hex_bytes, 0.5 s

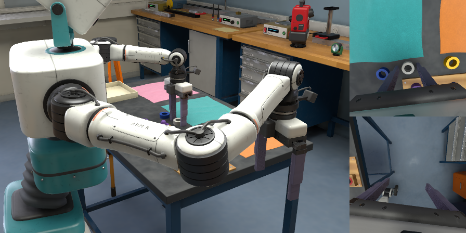R 232 513 829, 0 100 0, 35 0 -94, 128. L 3 642 1493, -1 100 0, 56 0 -83, 61. Base. Camera 628, -1 39 92, 100 2 0

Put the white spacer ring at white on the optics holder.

8008008008008008000007FE8008058027FE80F957800800800
